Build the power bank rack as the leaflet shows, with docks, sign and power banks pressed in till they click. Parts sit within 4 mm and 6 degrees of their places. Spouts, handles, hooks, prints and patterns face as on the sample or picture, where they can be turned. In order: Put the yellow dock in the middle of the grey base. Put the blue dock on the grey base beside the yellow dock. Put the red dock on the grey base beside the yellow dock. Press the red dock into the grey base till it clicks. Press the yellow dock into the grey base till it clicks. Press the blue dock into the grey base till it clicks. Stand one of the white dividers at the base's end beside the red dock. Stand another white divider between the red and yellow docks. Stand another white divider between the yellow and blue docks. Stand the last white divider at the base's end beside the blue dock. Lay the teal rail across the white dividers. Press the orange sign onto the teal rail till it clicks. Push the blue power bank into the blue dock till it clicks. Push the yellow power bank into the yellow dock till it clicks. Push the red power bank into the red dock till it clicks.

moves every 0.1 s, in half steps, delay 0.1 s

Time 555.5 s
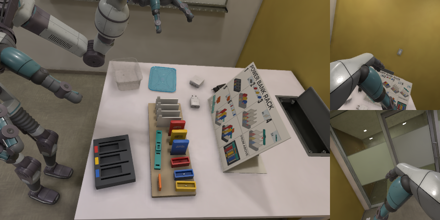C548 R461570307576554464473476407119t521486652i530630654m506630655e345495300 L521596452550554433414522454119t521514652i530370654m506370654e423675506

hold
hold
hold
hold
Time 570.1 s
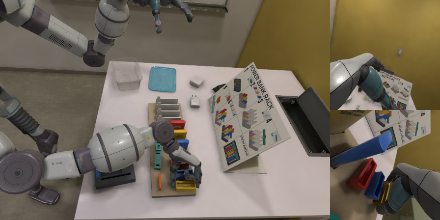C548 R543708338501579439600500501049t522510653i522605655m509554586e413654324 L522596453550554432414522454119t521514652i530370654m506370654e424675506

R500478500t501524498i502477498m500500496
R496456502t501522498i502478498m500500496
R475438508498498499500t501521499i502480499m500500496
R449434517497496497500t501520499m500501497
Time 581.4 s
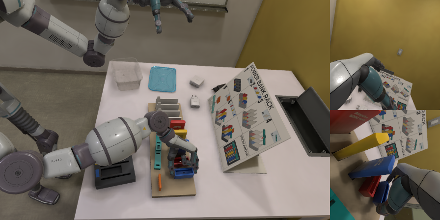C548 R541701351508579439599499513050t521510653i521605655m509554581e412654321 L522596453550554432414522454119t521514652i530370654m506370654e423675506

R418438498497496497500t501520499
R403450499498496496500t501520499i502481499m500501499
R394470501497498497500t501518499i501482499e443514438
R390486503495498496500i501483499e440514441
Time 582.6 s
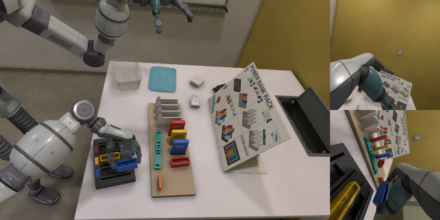C548 R477694352523572435597490524051t521509653i522605655m509555579e372663288 L522596453550554432414522454119t521514652i530370654m506370654e424675506

R439534501
R469532500497500500500
R489522501
hold
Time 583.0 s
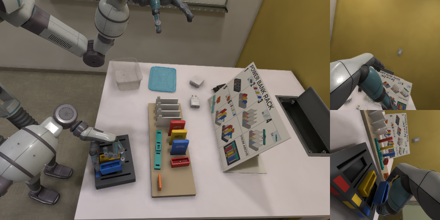C548 R466700353525571434596489525051t521509653i522605655m509555579e365665286 L522596453550554432414522454119t521514652i530370654m506370654e423675506

hold
hold
R502506501502500501500
R502510501504498501500
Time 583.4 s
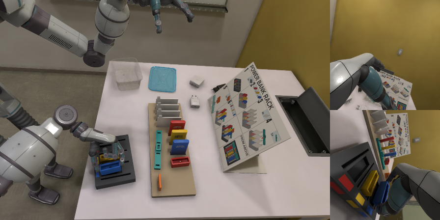C548 R466701353525571434596489525051t521509653i522605655m509555579e365665286 L522596453550554432414522454119t521514652i530370654m506370654e424675506

R502512501
R502510501
R500506503
R499502504
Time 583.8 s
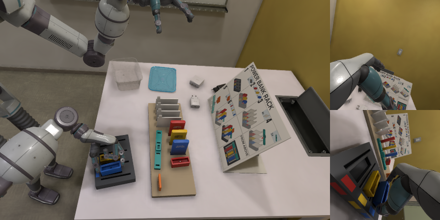C548 R466703353525572436596489525051t521509653i522605655m509555579e364666286 L522596453550554432414522454119t521514652i530370654m506370654e424675506

R498500506
R496502505503500500500
R496502499507500501500
R497502495510500503500
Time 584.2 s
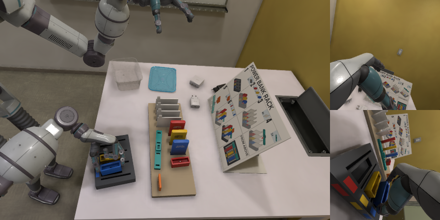C548 R466703354525573437596489525051t521509653i521605655m509555579e364666286 L522596453550554432414522454119t521514652i530370654m506370654e424675506

R499500492512500505500
R499500492513500503500
R500500494
hold
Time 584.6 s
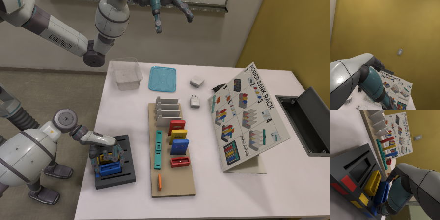C548 R465704353523579443596489524050t521510653i521605654m509555579e361664284 L522596453550554432414522454119t521514652i530370654m506370654e423675506

hold
R500502500500500506500t501516500e510492498
R500502500501498511500i501484500
R503504500498498514500
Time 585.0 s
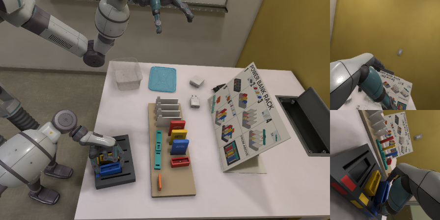C548 R465704353521580443597491524050t522510653i521606654m509555579e363663283 L522596453550554432414522454119t521514652i530370654m506370654e423675506

R504508501498500514500t501516499i502482499
R504510501498500509500t501520498i502476498
R503510500t501523498i503474498
R502508501i503475498
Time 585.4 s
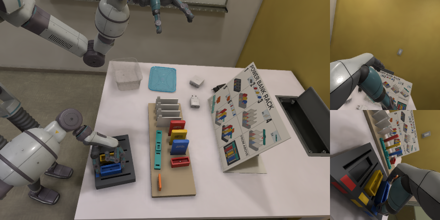C548 R466706353515580442597499525050t522510653i521606655m509555579e365663285 L522596453550554433414522454119t521514652i530370654m506370654e423675506

Rt501522498i503477498
R500502500t502521498i502478498
Rt502520499
Rt502515499i502484499
Rt501505500i501495500
Rt501500500i500501500
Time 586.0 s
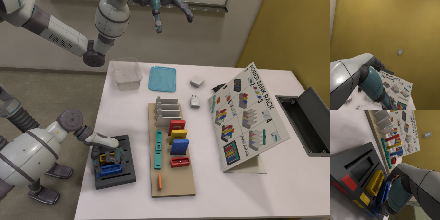C548 R466707353515580442597500525051t521510653i521606654m509555579e366664285 L522596453550554432414522454119t521514652i530370654m506370654e423675506

Rt500499500
Ri500501500
Rt500499500
Rt501497500i500502500
Rt501493500i500506500m500499504
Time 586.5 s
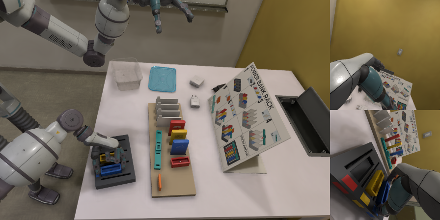C548 R466707353515580442597499525054t520508653i521608654m509555579e365664285 L522596453550554432414522454119t521514652i530370654m506370654e423675506

Rt501492500i500506500m500499508
Rt501493500i500503500m500498509
Rt501496500m500500508
Rt501498500m500500506
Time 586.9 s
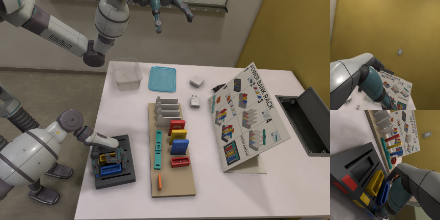C548 R466707353515580442597499525064t521500653i521614654m509553587e365664285 L522596453550554432414522454119t521514652i530370654m506370654e424675506

Rt500501500m500501504
Rt500503500
R500496500
R500478500t500503500
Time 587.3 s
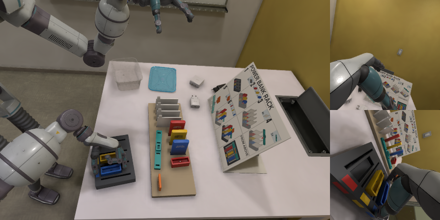C548 R466707353515580442597499525064t522500653i521614654m509554592e365664285 L522596453550554432414522454119t521514652i530370654m506370654e424675506

R506460500
R531448503506502502500
R562448508513502503500e549482513
R586456513517502504500e560484522
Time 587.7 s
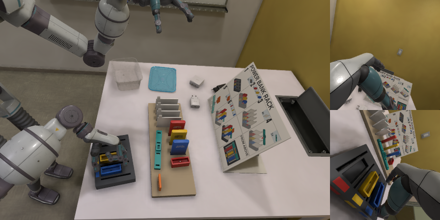C548 R470698353514582445597499524062t522502653i521614654m509554592e371661286 L522596453550554433414522454119t521514652i530370654m506370654e424675506

R599468513517504504500e563488530
R602476516519504506500
R603478515520502504500
R603484515521502503500
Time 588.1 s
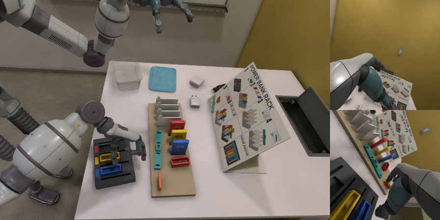C548 R491692357509589455598500521062t522502653i521614654m509554592e385659293 L522596453550554433414522453119t521514652i530370654m506370654e424675506

R605492513521504503500
R606498514521504503500e558488547
R606506514520502501500e556486548
R606512514520502501500e554490551
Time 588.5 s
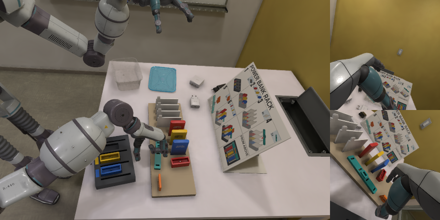C548 R513691360505595469598501519062t522502653i521614654m509554592e398656304 L522596453550554433414522453119t521514652i530370654m506370654e423675506

R602522513520504501500e551494557
R593526511517504501500
R580528511516502500500
R552534507511500499500
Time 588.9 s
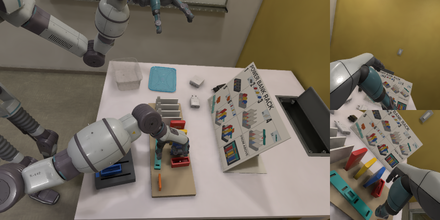C548 R534695363502598482599501516062t522502653i521614654m509554592e408654316 L522596453550554433414522453119t521514652i530370654m506370654e423675506

R527532502
R510520498
R501508498
hold
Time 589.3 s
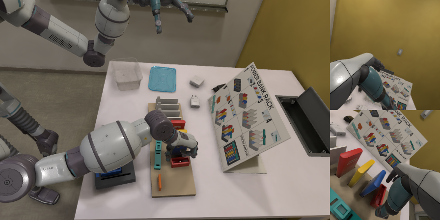C548 R539700364502599486599500516062t522502653i521614654m509554592e410655319 L522596453550554433414522454119t521514652i530370654m506370654e423675506

hold
R500516500500502500500
R500530500
R499536502
